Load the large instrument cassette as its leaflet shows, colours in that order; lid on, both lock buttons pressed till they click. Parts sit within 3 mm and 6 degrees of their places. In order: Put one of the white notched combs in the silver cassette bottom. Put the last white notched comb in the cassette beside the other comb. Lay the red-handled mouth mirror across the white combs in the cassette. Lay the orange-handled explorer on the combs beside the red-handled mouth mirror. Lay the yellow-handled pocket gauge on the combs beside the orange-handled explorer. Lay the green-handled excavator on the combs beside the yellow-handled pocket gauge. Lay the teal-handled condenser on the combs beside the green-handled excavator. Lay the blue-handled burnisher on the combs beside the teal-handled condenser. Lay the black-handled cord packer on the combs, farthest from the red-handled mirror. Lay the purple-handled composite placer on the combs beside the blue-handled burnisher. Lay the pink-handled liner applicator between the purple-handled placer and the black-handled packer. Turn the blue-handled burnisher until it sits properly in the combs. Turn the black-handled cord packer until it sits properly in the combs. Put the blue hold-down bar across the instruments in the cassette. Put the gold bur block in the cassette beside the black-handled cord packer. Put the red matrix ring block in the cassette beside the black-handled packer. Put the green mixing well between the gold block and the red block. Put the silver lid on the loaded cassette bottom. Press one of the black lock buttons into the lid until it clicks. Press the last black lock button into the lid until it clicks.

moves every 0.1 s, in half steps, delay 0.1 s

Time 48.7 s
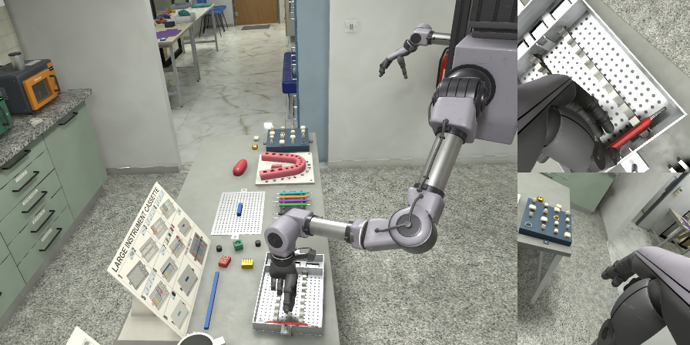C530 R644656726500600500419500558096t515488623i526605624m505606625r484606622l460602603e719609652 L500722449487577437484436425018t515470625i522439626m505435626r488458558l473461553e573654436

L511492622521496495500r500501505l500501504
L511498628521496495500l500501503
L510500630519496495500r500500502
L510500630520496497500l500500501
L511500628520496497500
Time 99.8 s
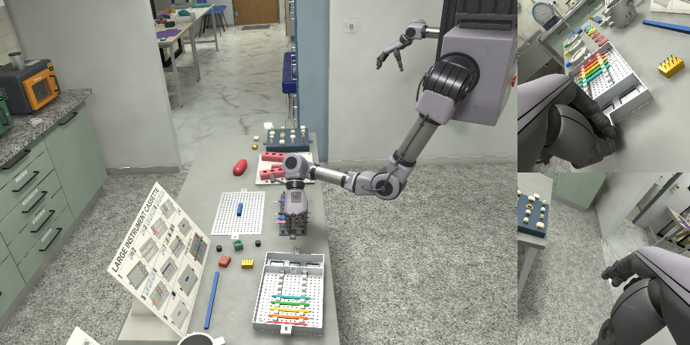C530 R649655756500600500419500558096t515488623i526605624m505606625r484606622l460602603e723610682 L508720530499600491510509599002t515461624i521443626m505445625r489460564l473462557e586677527

L512502625500496500500
L511504616499496502500
L509518587
L504530551
L501524520
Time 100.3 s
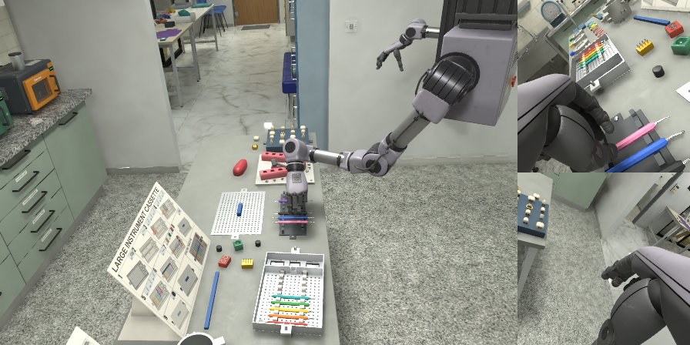C530 R649655756500600500419500558096t515488623i526605624m505606625r484606622l460602603e723610682 L511721560499599489506511599012t515466624i522439626m505440625r489460566l473462559e584669551

hold
L499500502
hold
L500504500
L498518499
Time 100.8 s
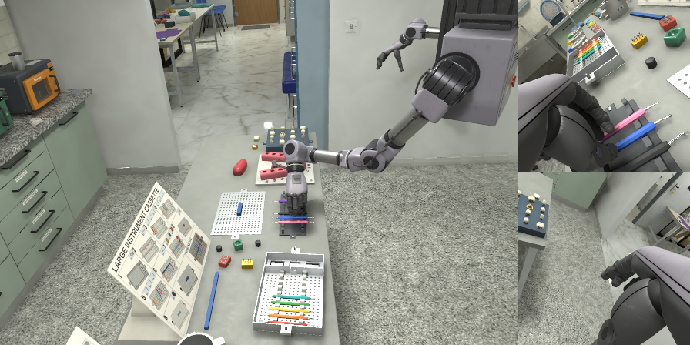C530 R649655756500600500419500558096t515488623i526605624m505606625r484606622l460602603e723609682 L511724562499599490506510599012t515466624i522439626m505440625r489460566l473462559e583668553

L499534497501502498500
L499536497
L499528497
L498514499
L500504500
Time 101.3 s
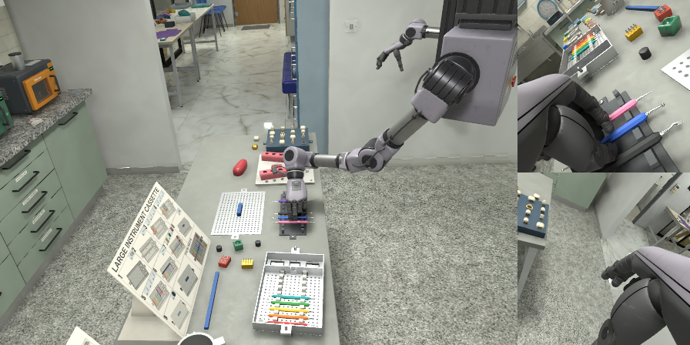C530 R649655756500600500419500558096t515488623i526605624m505606625r484606622l460602603e723609682 L511731562500599490507510599011t515466624i522439626m505440625r489460566l473462559e582667553

Lt500502501m500499501
hold
Lt500501501i500503500m500501501
Lt500497501i499506500m500505500
Lt500496500m500506500
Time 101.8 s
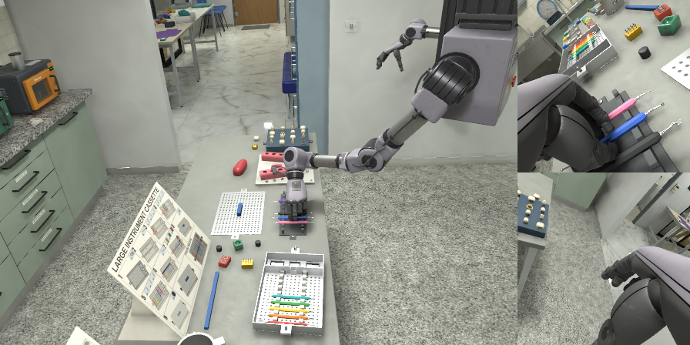C530 R649655756500600500419500558096t515488623i526605624m505606625r484606622l460602603e723610682 L511731562500599490507510599010t515465624i522440626m505440626r489460566l473462559e582667553

Lt500495500i500502500m500506500
Lt500496499i500504499m500502499
Lt501492497i500506498m500504497r500500498l500500499
Lt501490496i499507497m500505496r500500497l500500497
hold
Lt501491497m500505498r500500497
Lr500500497l500500498
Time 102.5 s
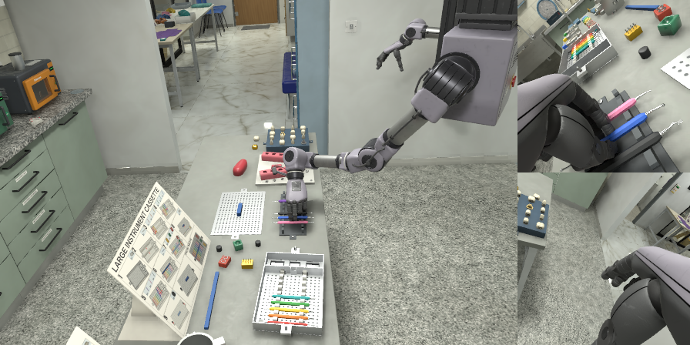C530 R649655756500600500419500558096t515488623i526605624m505606625r484606622l460602603e723610682 L511731562500599490507510599006t515463624i521443626m505443625r489460563l473462557e582667553

Ll500500498
L499498502r500500497l500500498
L499484502l500499498
L501468498
L499450480r500499498l500499498
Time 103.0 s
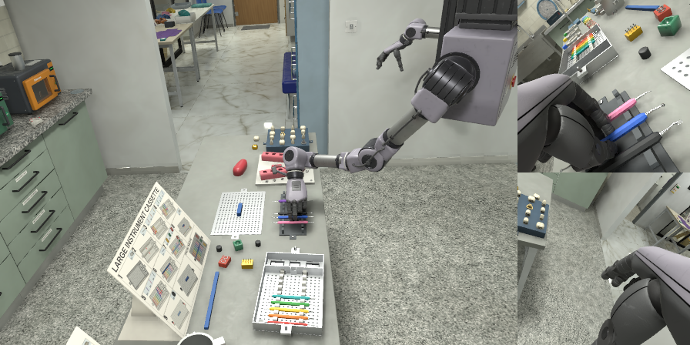C530 R649655756500600500419500558096t515488623i526605624m505606625r484606622l460602603e724610682 L511730562500599490507510599006t515464624i521443625m505443625r489460559l473462554e582667553

L498442456
L493458418500502500500
L491484385r500499499l500499499
L491500366500502500500
L488500365500504500500
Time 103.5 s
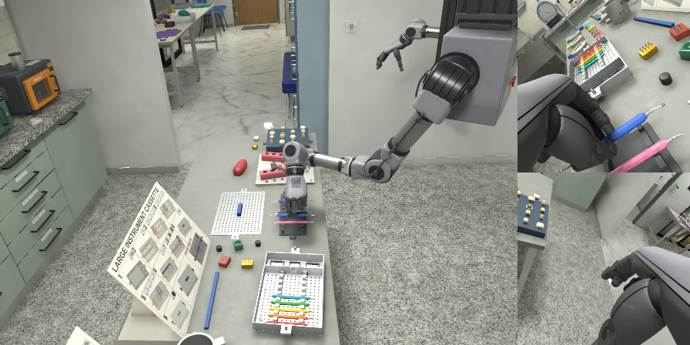C530 R649655756500600500419500558096t515488623i526605624m505606625r484606622l460602603e723609682 L509720547499600491508509599006t515464624i521443625m505443625r488459557l472461552e585674541

L489500367500504500500r500499499
L489500367500504500500
L491500368
L490498370501502498500
L488498369503502499500
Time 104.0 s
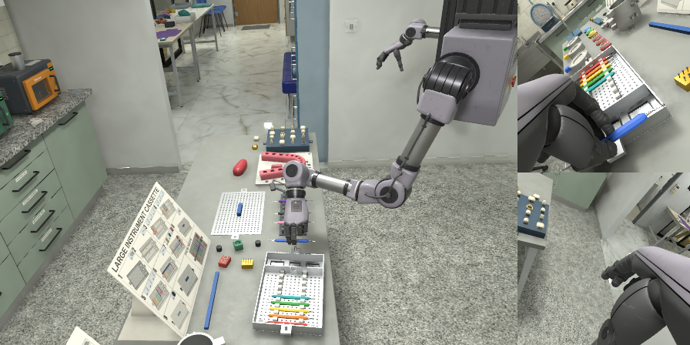C530 R649655756500600500419500558096t515488623i526605624m505606625r484606622l460602603e723609682 L507720511499600491511509599006t515464624i521443625m505443625r488457556l472460551e586677510

L488498369502504501500
L489502367
L490506381500502500500
L494522414500502500500
L497536452
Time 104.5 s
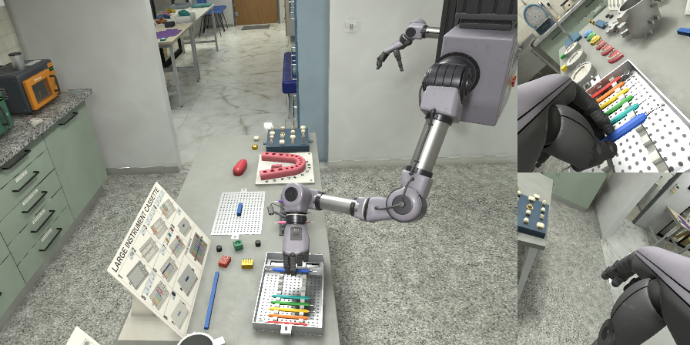C530 R649655756500600500419500558096t515488623i526605624m505606625r484606622l460602603e723609682 L504721478499600493514507599006t515464624i521443625m505443625r488457556l472460551e585667478

L499530485
hold
L500500500500500500500
hold
L500500500
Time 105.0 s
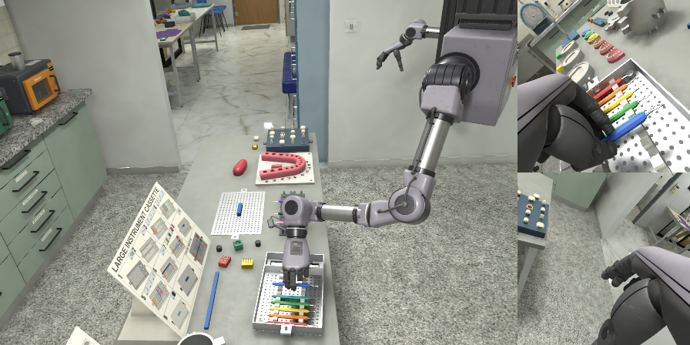C530 R649655756500600500419500558096t515488623i526605624m505606625r484606622l460602603e723609682 L503726471499600493514507599006t515464624i521443625m505443625r488457556l472460551e585666476

L500502500
L499514502500502500500
L499526504501504498500
L500528504
L499522502
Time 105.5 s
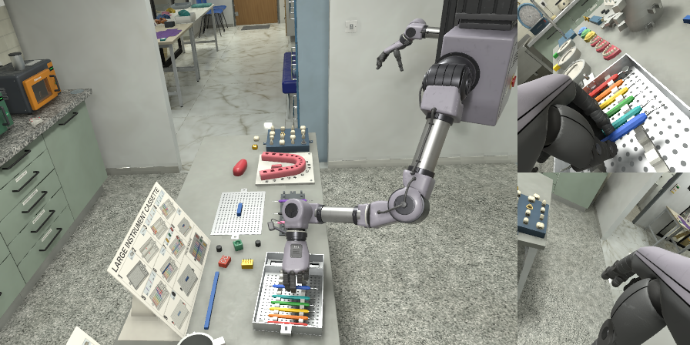C530 R649655756500600500419500558096t515488623i526605624m505606625r484606622l460602603e723610682 L503729472500600493516507598006t515464624i521443625m505443625r488457556l472460551e586667478

L500512500
hold
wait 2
L501502503t501495499i500503499m500502499
Lt500501500i500501500m500501500
Li500499500m500499500
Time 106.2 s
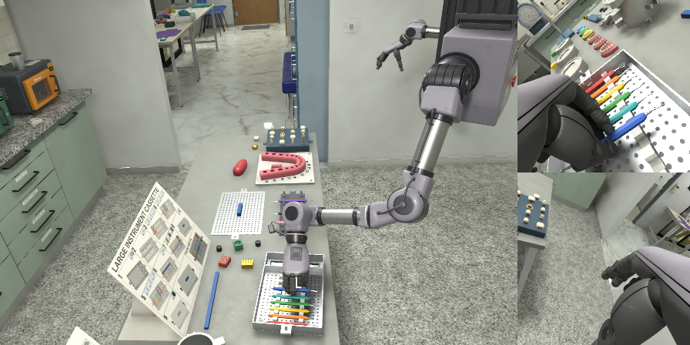C530 R649655756500600500419500558096t515488623i526605624m505606625r484606622l460602603e723610682 L503731472500600493516507598006t515464624i521443625m505443626r488457556l472460551e586668480

L501498503t500501500
L501488503t500501500i500499500m500499500
L499472502t500502500m500499500
L500452506t500502500i500498500m500498500
L501440520r500501502l500501502
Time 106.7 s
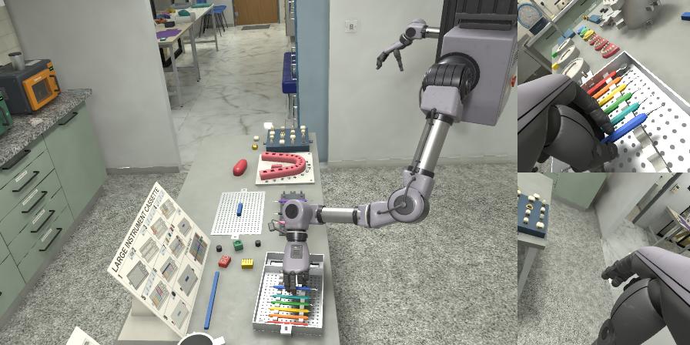C530 R649655756500600500419500558096t515488623i526605624m505606625r484606622l460602603e724610682 L503729472500600493516507598010t515466625i521441626m505441626r488457556l472460551e586667478

L505454560502498501500r500501505l500501504
L507480599504496500500r500503506l501502505
L510496626505496498500r500502506l500501505
L509500628505496498500r500501505l500501504
L510500626504496500500r500500504
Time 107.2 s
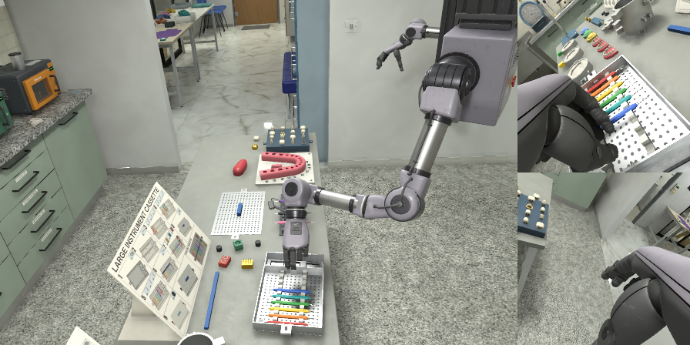C530 R649655756500600500419500558096t515488623i526605624m505606625r484606622l460602603e724610682 L505720490500600495514505599013t515467624i522439626m505439626r489460562l473462556e585672488

L511502626504496500500
L510502624504496500500l500500501
L510500624504496500500
L510500624504496500500
L511502626504498500500
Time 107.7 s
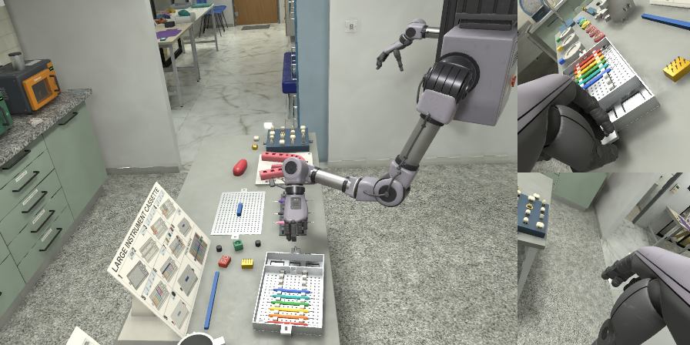C530 R649655756500600500419500558096t515488623i526605624m505606625r484606622l460602603e723610682 L507720523500600499511501599013t515467624i522439626m505439626r489460566l473462559e586677518

L509500628506498500500
L510500624506496500500
L509502621504496500500
L509506615504496500500
L507518582
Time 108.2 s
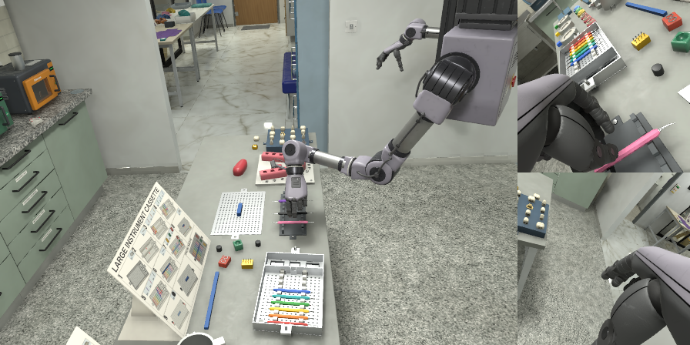C530 R649655756500600500419500558096t515488623i526605624m505606625r484606622l460602603e723610682 L510720556501600503508497600013t515467624i522439626m505439626r489460566l473462559e585673544

L504528546
L503522520502500501500
hold
L500502500
hold
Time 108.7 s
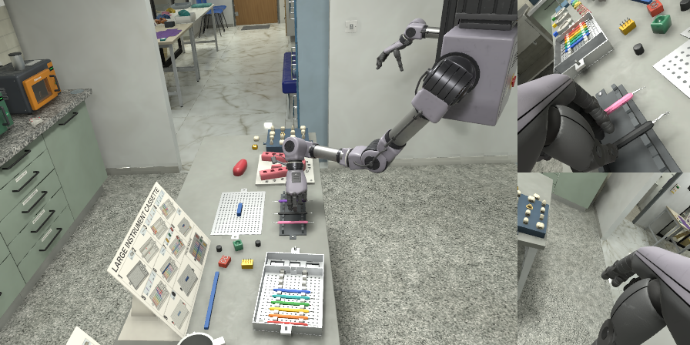C530 R649655756500600500419500558096t515488623i526605624m505606625r484606622l460602603e723609682 L511724569500600505507495600013t515467624i522439626m505439626r489460566l473462559e584668553

L501504498
L500518500
L500534500
L498536499
L500526500
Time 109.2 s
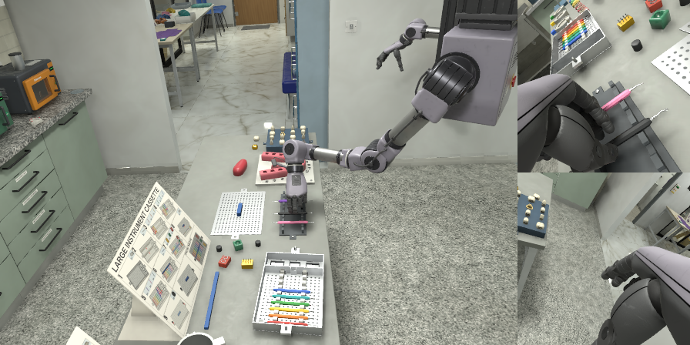C530 R649655756500600500419500558096t515488623i526605624m505606625r484606622l460602603e723610682 L511728569500600505507495600013t515467624i522439626m505439626r489460566l473462559e584668553

L500514500
hold
hold
Lt500498500i500503500m500503500
Lt500495500i499507500m500506500
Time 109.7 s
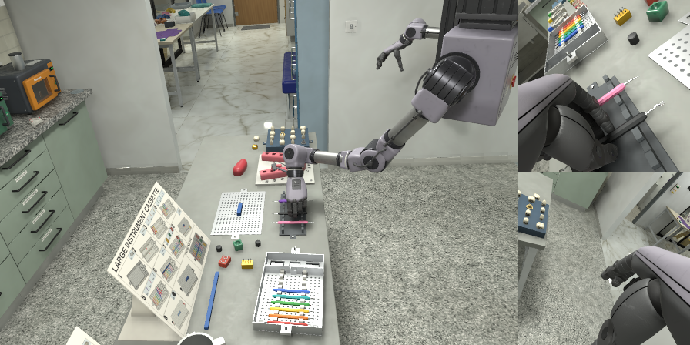C530 R649655756500600500419500558096t515488623i526605624m505606625r484606622l460602603e723609682 L511732569500600505507495600013t515467624i522439626m505439626r489460566l473462559e583668553

Lt500495500m500506499
Lt500495500i500502499m500502499
Lt501496498i500504498m500503498
Lt501491497i500506498m500505498r500500498l500500498
Li499507498m500506498r500500497
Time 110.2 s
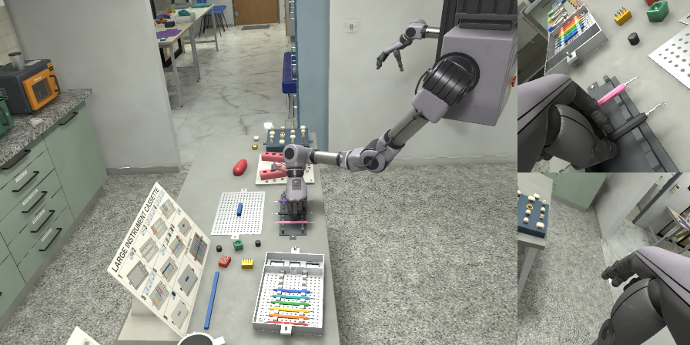C530 R649655756500600500419500558096t515488623i526605624m505606625r484606622l460602603e723610682 L511732568500600505507495600007t515464625i521442626m505442626r489460566l473462559e583668553

Lt501491497l500500497
Lr500500497
Lr500500497l500500498
Ll500500498
L499498502r500500497l500500498
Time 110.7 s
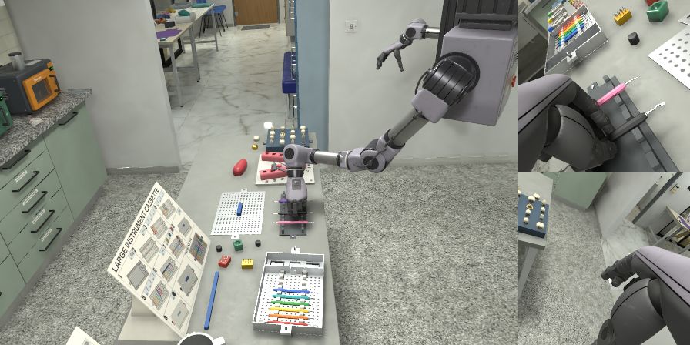C530 R649655756500600500419500558096t515488623i526605624m505606625r484606622l460602603e723610682 L511732568500600505507495600006t515464624i521443626m505443626r489460561l473462556e583668553

L499490502
L499482502r500499497l500499498
L502480511
L501484524
L502490533r500499499l500499498
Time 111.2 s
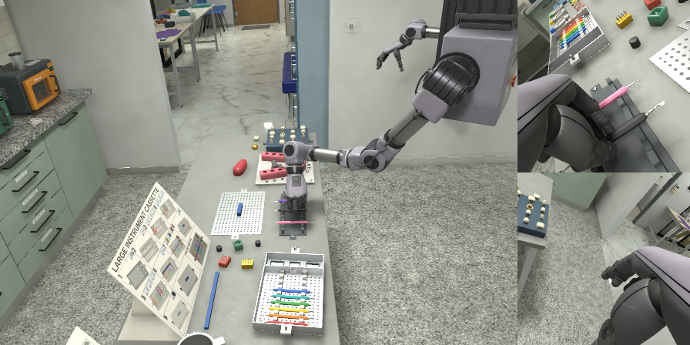C530 R649655756500600500419500558096t515488623i526605624m505606625r484606622l460602603e723610682 L511728570500600505507495600006t514464624i521443626m505443626r488459557l473461553e583668554

L500494532
L500498522
Lr500499499l500499499
hold
hold
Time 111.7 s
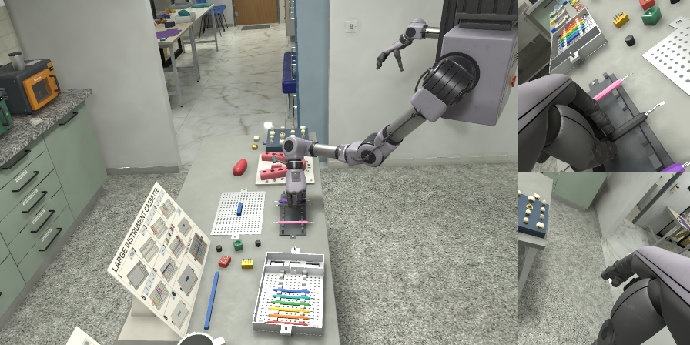C530 R649655756500600500419500558096t515488623i526605624m505606625r484606622l460602603e723610682 L511727576500600505507495600006t514464624i521443626m505443626r488458556l472460551e582665558

L503510499501500498500
L503520499
L501522498
L499516502t501493498i500505498m500504498
L500508500t500498499i500502499m500501499
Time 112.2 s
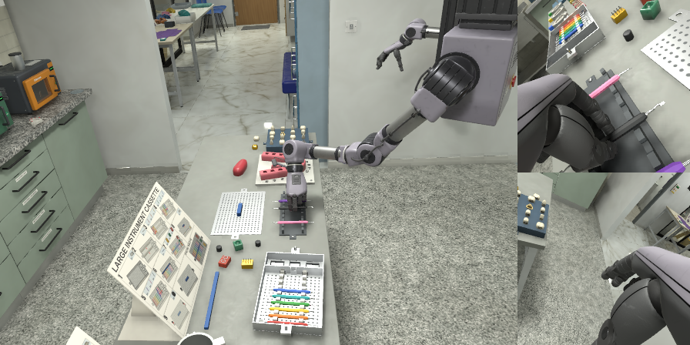C530 R649655756500600500419500558096t515488623i526605624m505606625r484606622l460602603e723610682 L512731575501600505507495600006t514464624i521443626m505443626r488457556l472460551e582665558

Lt500501500i500499500m500499500
L500502500
Li500499500m500499500
Lt500501500i500499500m500499500
Lt500503500i500497500m500497500
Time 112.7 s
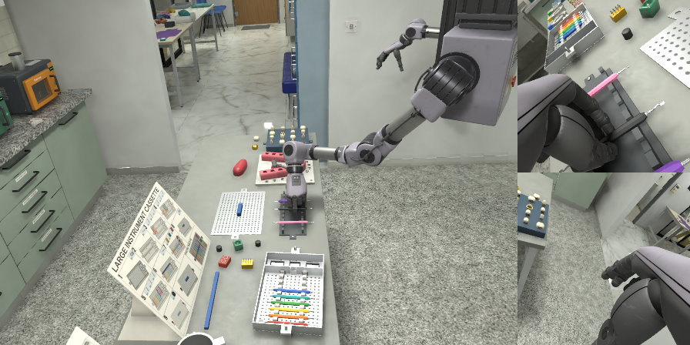C530 R649655756500600500419500558096t515488623i526605624m505606625r484606622l460602603e723609682 L512732576501600505507494600009t514465624i521442626m505441626r488457556l472460551e581664558

Lt500504500i500496500m500497500
Lt500502500m500497500r500500501l500500501
Lr500501505l500501504
Lt501499500m500499499r500503506l501503505
L501500498507500498500m500500499r500502507l501502506
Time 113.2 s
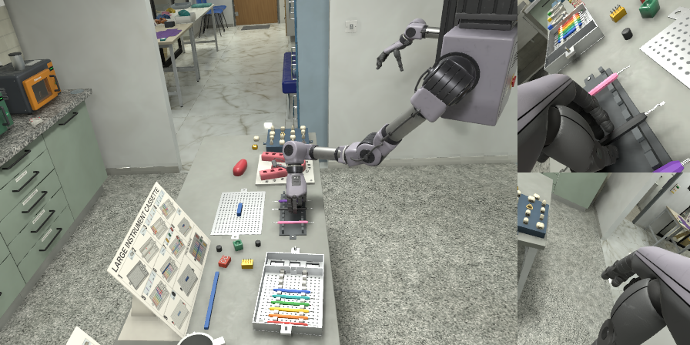C530 R649655756500600500419500558096t515488623i526605624m505606625r484606622l460602603e723610682 L512732576501600505507494600016t514469624i522438626m505438626r488458559l472460553e581664558

L500500496516500498500r500501505
L498502493526500499500i500501499r500500504l500500503
L498502493532500500500l500500502
L501502492533500498500
L500502494535500498500
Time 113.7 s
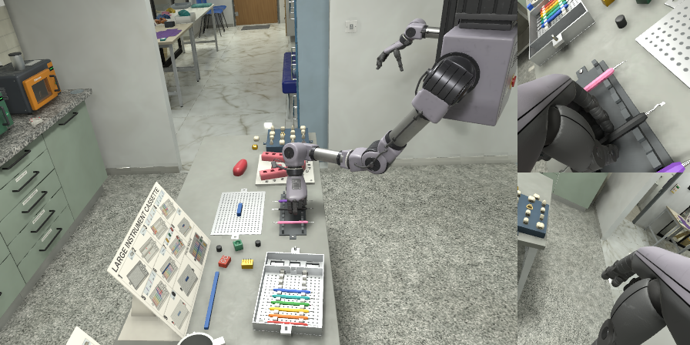C530 R649655756500600500419500558096t515488623i526605624m505606625r484606622l460602603e723609682 L512732575502597525506475597015t515468624i522439625m505438625r489460566l473462559e584669552

L498504493535498498500
L500504494535500498500
L499502491535500498500
L501504492535500498500
L500502494529500498500
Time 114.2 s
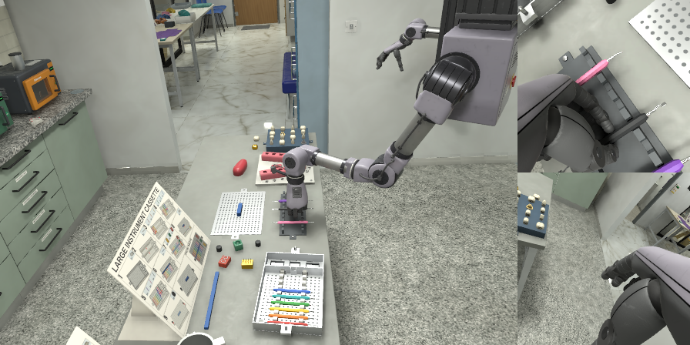C530 R649655756500600500419500558096t515488623i526605624m505606625r484606622l460602603e723609682 L512732575503584554505446584014t515468624i522439625m505438625r489460566l473462559e587675539

L501504498522500498500
L500504500m500498501
hold
Lm500496502
Lt500499500m500499501
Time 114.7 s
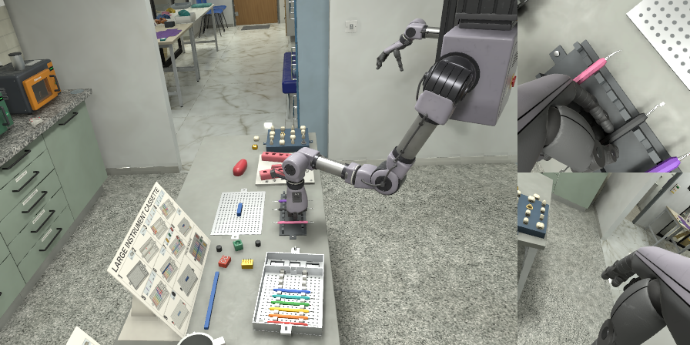C530 R649655756500600500419500558096t515488623i526605624m505606625r484606622l460602603e723610682 L511732574504577564505436577013t515468624i522439625m505441624r489460566l473462559e587677532

Lt500495500i500504500m500503501
hold
Lt500495500i500504500m500504500
Lt500501500i500504500m500499500
Li500504500
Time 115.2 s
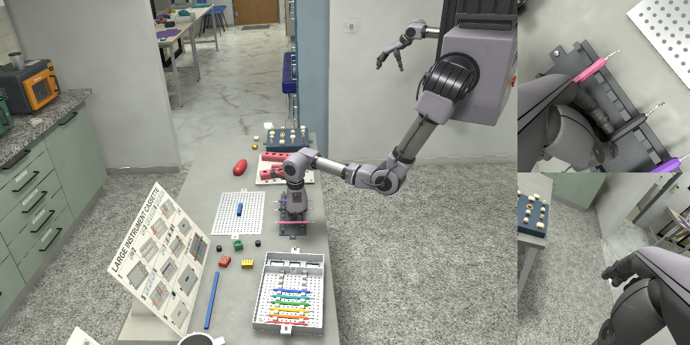C530 R649655756500600500419500558096t515488623i526605624m505606625r484606622l460602603e723610682 L511732574504577564505436577008t515465625i521442625m505443625r489460566l473462559e587677532

Lt500497499i500499500m500501500
Lt501491498i500500499m500502500r500500499
Lt501487497i500502499m500504499r500500497l500500497
Lt501489497i500504499
Lr500500497
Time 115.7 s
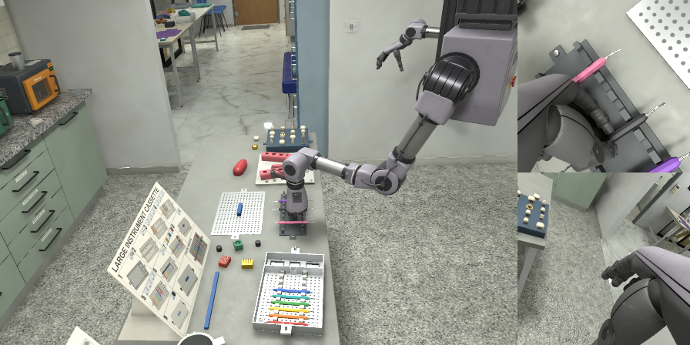C530 R649655756500600500419500558096t515488623i526605624m505606625r484606622l460602603e723609682 L512732574504577564505436577006t515464625i521443625m505443625r489460564l473462558e587677532

Lm500505498r500500497l500500498
Ll500500498
Lr500500497l500500498
hold
L502500501r500499497l500499498
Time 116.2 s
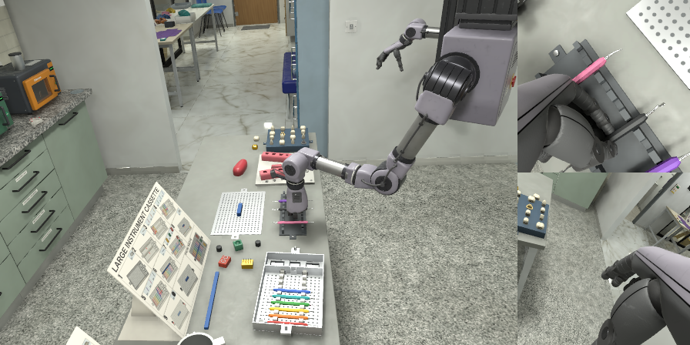C530 R649655756500600500419500558096t515488623i526605624m505606625r484606622l460602603e723609682 L512732574504577564505436577006t515464625i521443625m505443625r489460560l473462554e587677532

L502488501
L501472498
L497448486r500499498l500499498
L495436468502502501500
L495454430
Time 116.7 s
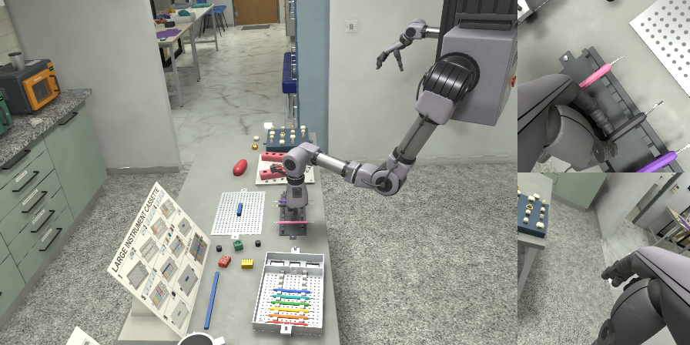C530 R649655756500600500419500558096t515488623i526605624m505606625r484606622l460602603e724610682 L512725573504577564505436577006t515464625i521443625m505443626r488458556l472461552e587677530

L492478392501504498500
L493496369501504498500
L489498367502504501500
L490500370502504501500
L489500372501504498500
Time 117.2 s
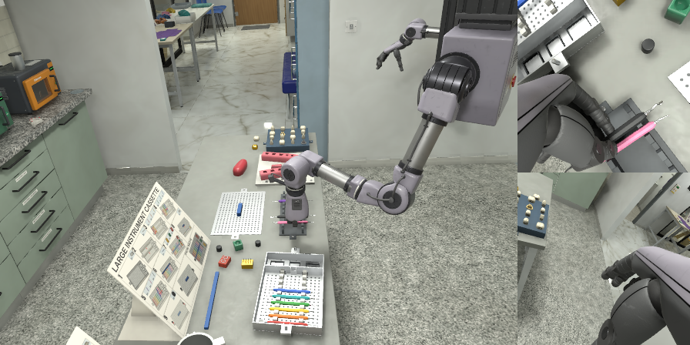C530 R649655756500600500419500558096t515488623i526605624m505606625r484606622l460602603e723609682 L510720544505576565507435576006t515464625i521443625m505443625r488458556l472460551e585676502

L490500370501504498500
L491500368500504500500
L491498372502504501500
L491498368502504501500
L491502372500504500500
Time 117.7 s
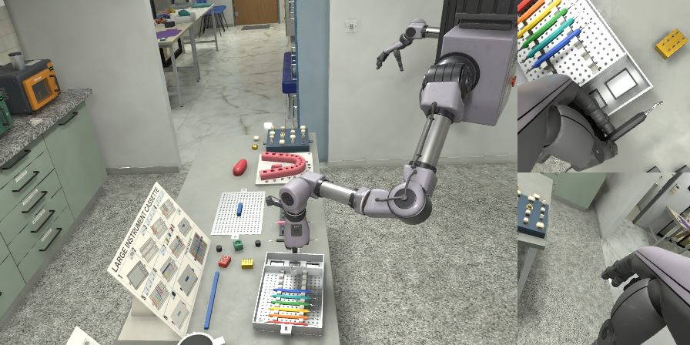C530 R649655756500600500419500558096t515488623i526605624m505606625r484606622l460602603e723609682 L507720510508575565510434575006t515464625i521443625m505443625r488458556l472460551e581656465

L491508383500504500500
L494526421
L496540454
L501532487
hold
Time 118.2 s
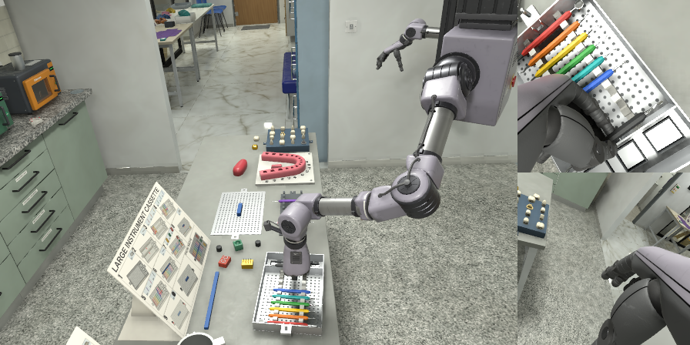C530 R649655756500600500419500558096t515488623i526605624m505606625r484606622l460602603e723610682 L506726488510575566511434574006t515464624i521443625m505443625r488458556l472460551e579641453

hold
L502502501
hold
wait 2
L502500501
hold
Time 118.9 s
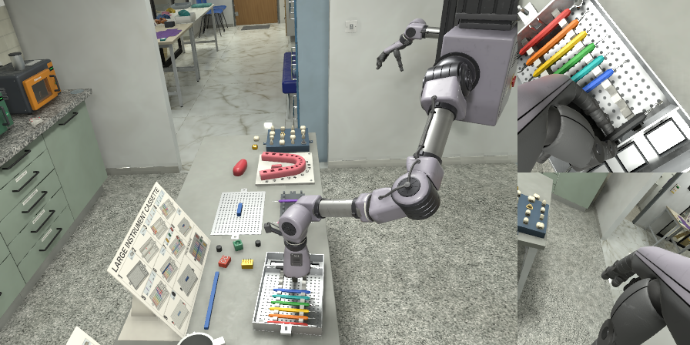C530 R649655756500600500419500558096t515488623i526605624m505606625r484606622l460602603e723609682 L506727488509575565511434574006t515464624i521443625m505443625r488458556l472460551e579643454

hold
Lt501492497i500505498r500499500l500499500
hold
L499504497500502500500
L498512495501506498500
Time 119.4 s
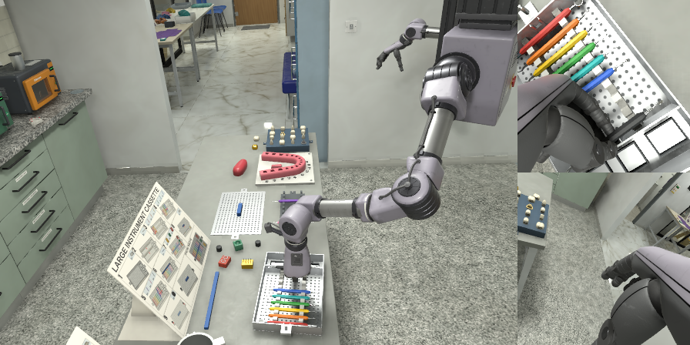C530 R649655756500600500419500558096t515488623i526605624m505606625r484606622l460602603e723610682 L506727488509575565511434575006t515464624i521443625m505444625r488457556l472460551e580643454

L500518496501508498500
L501522498
L500524500
L501520503t501490497i500503499m500503498
L504520506t502488498i500501500m500502499r500500501
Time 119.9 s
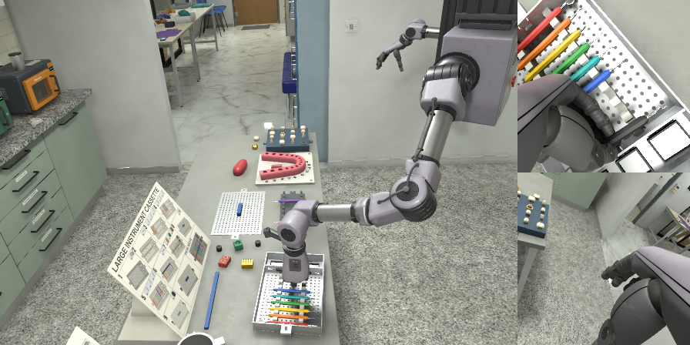C530 R648655756500600500419500558096t515488623i526605624m505606625r484606622l460602603e723609682 L505730487513575565514434574008t513468625i521446624m505445625r488457556l472460551e580647457

L508518507498498499500l500501501
Lr500501502
hold
Ll500500501
L509514510
L510508508
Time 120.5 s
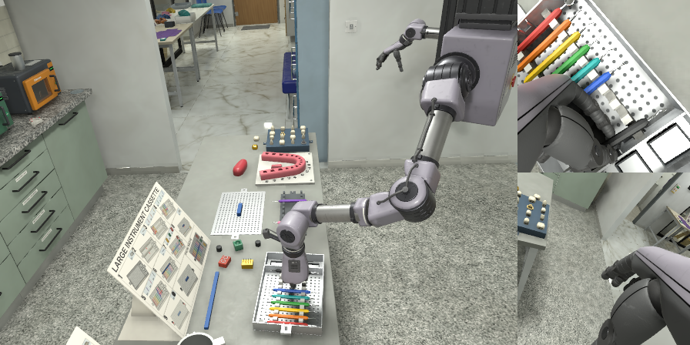C530 R648656756500600500419500558096t515488623i526605624m505606625r484606622l460602603e723610682 L505731487512575565514433573009t512470626i521446624m505446624r488458558l472460552e580648458

L508504507
L507500505
L503496503
L502492501
L499492497t501490496i500504498m500503498
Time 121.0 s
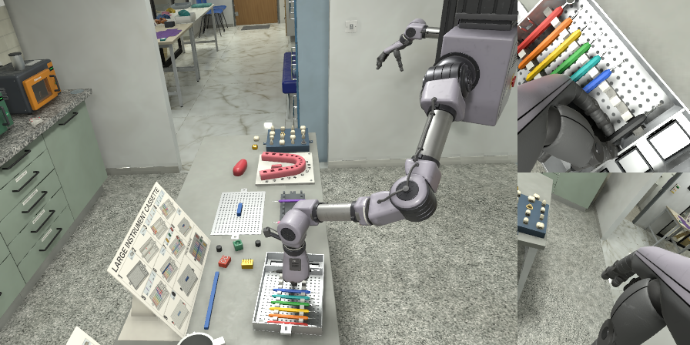C530 R649655756500600500419500558096t515488623i526605624m505606625r484606622l460602603e724610682 L506730487512575565513434574006t514465625i521443625m505445625r488458558l472460553e580647457

L499494497t501491497m500504498r500499499l500500499
hold
hold
hold
L498500499500500504500
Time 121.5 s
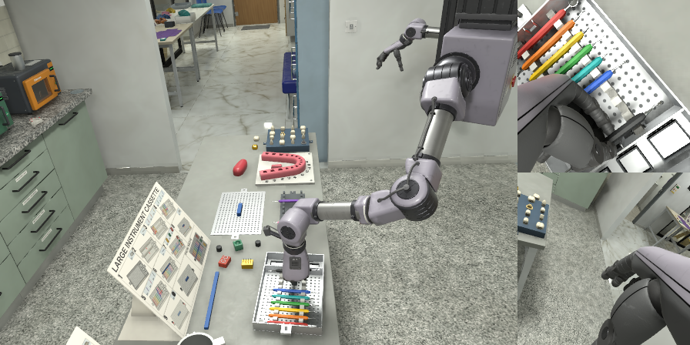C530 R649655756500600500419500558096t515488623i526605624m505606625r484606622l460602603e724609682 L506729487512575565513434574006t514465625i521443625m505444625r488457557l472460552e579645456

L498502499502500511500
L501504498502498511500
L501504498503498510500
L500506500502500507500
L500510500
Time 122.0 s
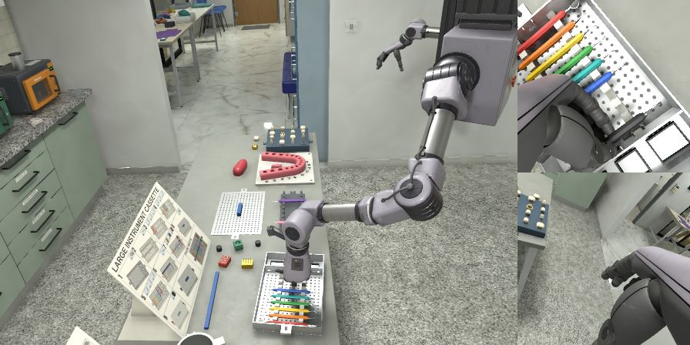C530 R649655756500600500419500558096t515488623i526605624m505606625r484606622l460602603e723609682 L505729487506575566517434573006t514465625i521443625m505444625r488457557l472460552e581643454

hold
L500502500
hold
hold
L499504502
